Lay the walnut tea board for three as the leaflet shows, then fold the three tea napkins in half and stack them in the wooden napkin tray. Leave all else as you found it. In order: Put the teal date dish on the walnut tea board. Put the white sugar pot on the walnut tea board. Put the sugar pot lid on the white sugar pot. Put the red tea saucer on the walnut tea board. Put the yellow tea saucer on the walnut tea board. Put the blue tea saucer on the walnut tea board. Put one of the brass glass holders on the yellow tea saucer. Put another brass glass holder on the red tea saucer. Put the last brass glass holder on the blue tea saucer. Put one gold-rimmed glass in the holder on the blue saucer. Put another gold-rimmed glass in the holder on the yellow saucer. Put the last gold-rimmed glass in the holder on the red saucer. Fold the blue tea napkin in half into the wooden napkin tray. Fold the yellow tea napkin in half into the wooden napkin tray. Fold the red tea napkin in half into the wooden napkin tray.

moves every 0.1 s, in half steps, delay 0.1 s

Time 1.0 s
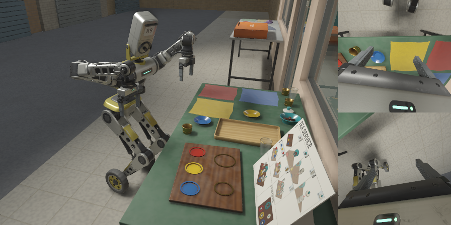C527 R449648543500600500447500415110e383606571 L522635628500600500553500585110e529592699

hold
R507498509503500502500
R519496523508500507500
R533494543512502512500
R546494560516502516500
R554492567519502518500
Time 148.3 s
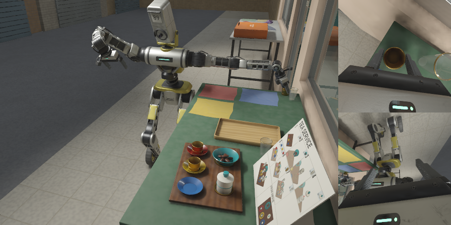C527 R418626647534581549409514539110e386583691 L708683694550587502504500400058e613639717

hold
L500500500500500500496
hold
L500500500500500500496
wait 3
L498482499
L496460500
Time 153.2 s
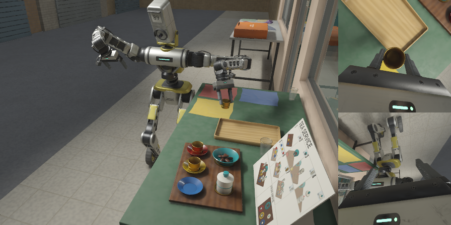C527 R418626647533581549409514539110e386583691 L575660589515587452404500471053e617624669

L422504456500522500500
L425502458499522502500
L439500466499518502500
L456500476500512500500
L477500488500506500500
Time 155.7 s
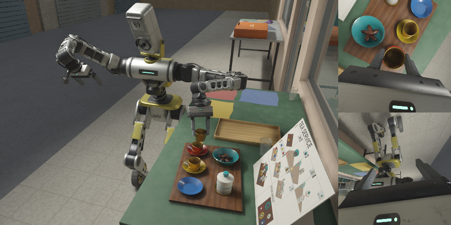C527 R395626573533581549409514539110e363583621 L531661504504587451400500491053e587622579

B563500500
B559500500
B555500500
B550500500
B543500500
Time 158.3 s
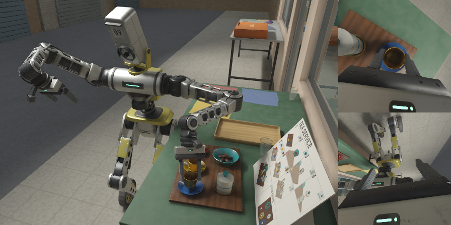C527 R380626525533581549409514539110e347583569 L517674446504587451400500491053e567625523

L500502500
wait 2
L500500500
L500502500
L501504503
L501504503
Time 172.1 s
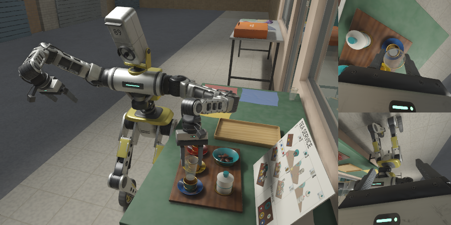C527 R380626525533581549409514539110e347583569 L517656448502597474400499492052e561623515

L500502500
L500506500
L500510500
L501512498
L501512498
L501510498
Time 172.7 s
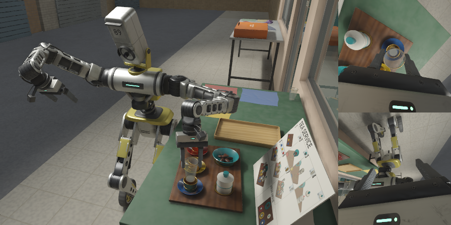C527 R380626525533581549409514539110e347583569 L517658447502597474400499492052e561623515

L500510500
L500512500
L500512500
L500510500
L500510500
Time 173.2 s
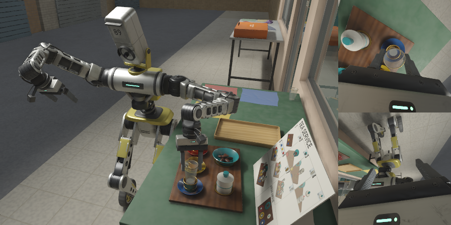C527 R380626525533581549409514539110e347583569 L517662447502597474400499492052e561624515

L500510500
L500510500
L500510500
L500512500
L500512500
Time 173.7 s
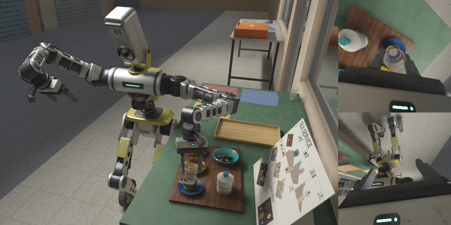C527 R380626525533581549409514539110e347583569 L517665447502597474400499492052e562625516

L500508500
L500506500
L500504500
L500504500
L500504500
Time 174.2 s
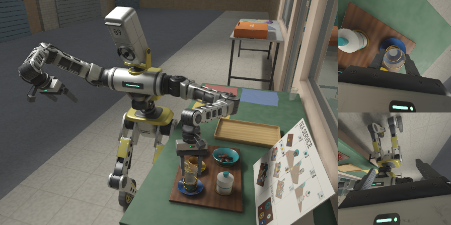C527 R380626525533581549409514539110e347583569 L517667447502597474400499492052e562626516

L500504500
L499504502
L499504502
L500504500
hold
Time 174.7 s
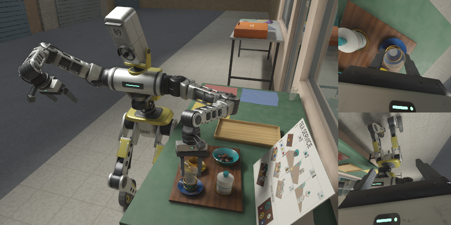C527 R380626525533581549409514539110e347583569 L517668447502597474400499492052e562626516

L500502500
L500504500
L500504500
L500506500
L500508500
L500500500
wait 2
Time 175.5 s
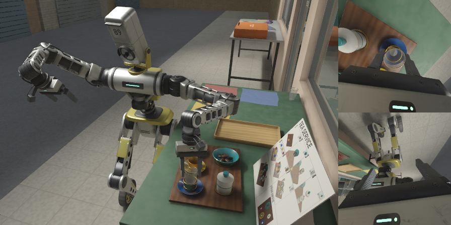C527 R380626525533581549409514539110e347583569 L517668447502597474400500492052e562626516

hold
hold
hold
L500500500500500500523
hold
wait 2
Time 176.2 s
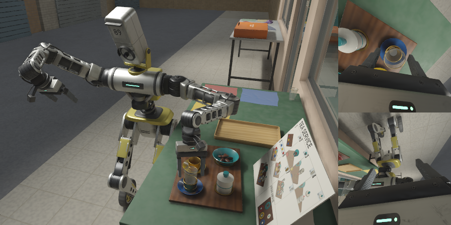C527 R380626525533581549409514539110e347583569 L517668447502597474400499492075e562626516

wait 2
L500482504
L499462509
L501440517
L508430526
L525442540498498499500
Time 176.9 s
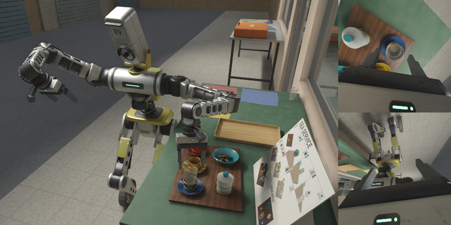C527 R380626525533581549409514539110e347583569 L517658450502597474400499492075e562624516

L546466553498494499500
L558484560498494499500
L559494561497494498500
L558498562497494498500
L558498562497494501500
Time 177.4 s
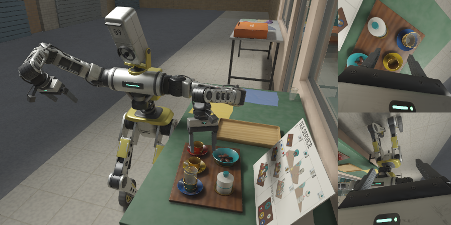C527 R380626525533581549409514539110e347583569 L531652465504596471401500487075e572622530

L561498562497492501500
L561500562497492498500
L559498561497494498500
L559498561498494499500e515506588
L561498562498494499500e510512589
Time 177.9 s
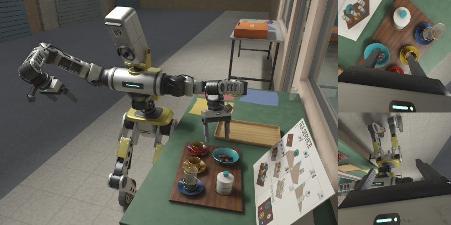C527 R380626525533581549409514539110e347583569 L547651482507595468402500480075e581622554

L562498560496494500500e502512592
L564498557496494500500e494512589
L566500553497494498500
L570500551498492499500
L575500546497492498500
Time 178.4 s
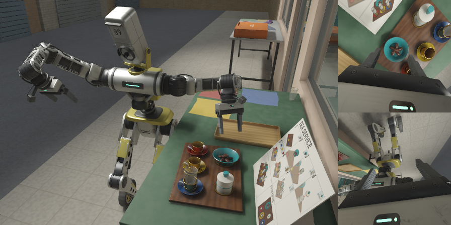C527 R380626525533581549409514539110e347583569 L565651498509593465403500475075e581625579

L577502539495494497500
L579502535494496499500e482520550
L582502530494496499500e484518539
L584504524495496497500e487514530
L584504519495496497500e492508518
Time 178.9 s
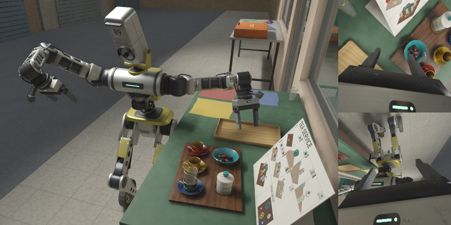C527 R380625525533581549409514539110e347583569 L587651508512591461405500470075e576629595

L584504515495496497500e496510507
L585504513495496497500
L585506513495494497500
L586506511494494499500
L586506504494496499500e506504485
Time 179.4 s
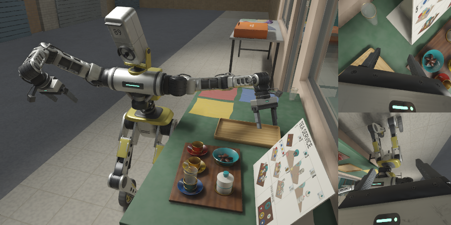C527 R380626525533581549409514539110e347583569 L610653512516589457406500466075e575631597

L585508494495496497500e512502472
L583508482495498497500e517500456
L578510467e518496441
L573512455499498497500
L567514446
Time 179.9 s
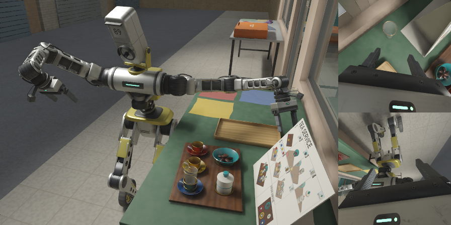C527 R380626525533581549409514539110e347583569 L633655508517587453407499464075e578631587

L560514442
L547510451
L533506464
L517502480
L505500491
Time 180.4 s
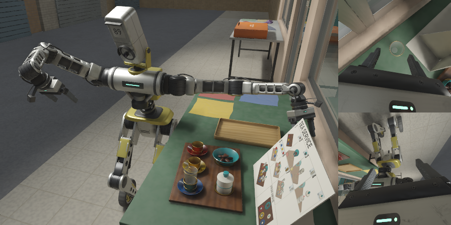C527 R380626525533581549409514539110e347583569 L646658496518587454407500464075e582626567

hold
L500500500500500500500
L500500500
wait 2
L499506495
L499514490
L499522483
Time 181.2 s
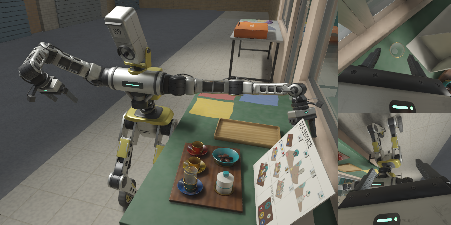C527 R380626525533581549409514539110e347583569 L646658495518587454407500464075e582626566

L499530478
L499532478
L500534484
L501536487e497516489
L502536489e500512488
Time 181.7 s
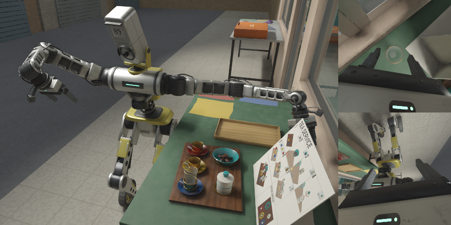C527 R380626525533581549409514539110e347583569 L646666490518587454407500464075e582627562

L502528492e500504493
L502520497e498504496
L501510498
hold
hold
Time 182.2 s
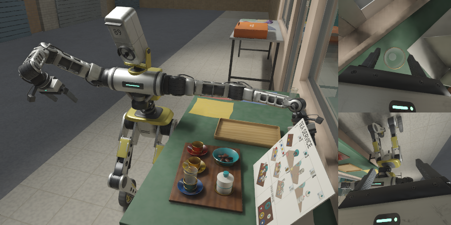C527 R380626525533581549409514539110e347583569 L647673488518587454407500464075e581629560

hold
hold
L500500500500500500497
hold
L502500501500500500497
hold
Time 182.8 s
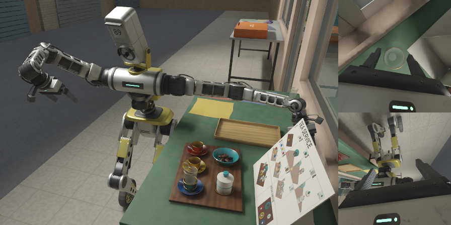C527 R380626525533581549409514539110e347583569 L647673488518587454407500464072e581629560

L500500500499500502497
hold
L500500500500500500497
hold
L500500500500500500497
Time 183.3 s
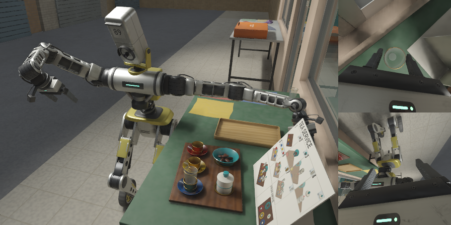C527 R380626525533581549409514539110e347583569 L647673488518587453407500464063e581629560

hold
L500500500500500500497
hold
L500500500500500500497
hold
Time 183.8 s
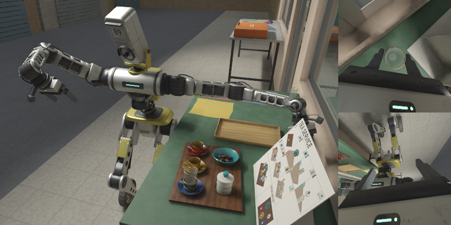C527 R380626525533581549409514539110e347583569 L647673488518587453407500464057e581629560

L500500500500500500497
hold
L500500500500500500497
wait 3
L500484504
L497468512
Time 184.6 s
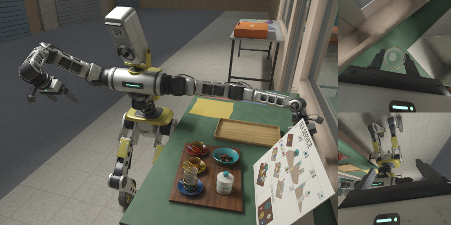C527 R380626525533581549409514539110e347583569 L647673488518587453407500464052e581629560

L488456528
L479452543
L467460555
L458474559
L453480560e486514582
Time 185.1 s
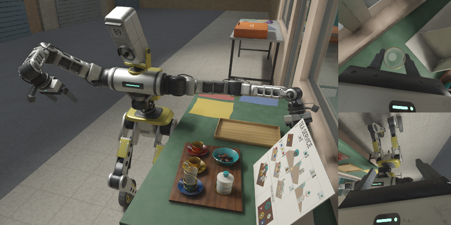C527 R380626525533581549409514539110e347583569 L642663498518587453407500464052e581628573

L449482556e480518577
L441484549
L434484537
L427486524
L423488513500502500500
